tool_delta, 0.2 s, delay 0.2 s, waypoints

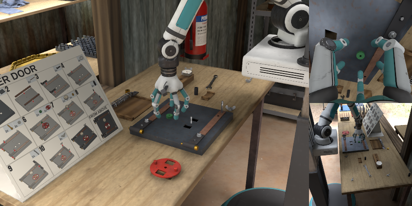R 39 642 1241, 0 100 0, -40 0 92, 96, tips 0 -58 147, 52 -17 147, 33 44 148, -32 44 148, -52 -17 148. Base. Camera 704, -1 44 90, 100 3 0

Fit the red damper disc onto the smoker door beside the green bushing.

R539430494500500464518t500493500i510497499m506508499r494508499l490497499 B500499500
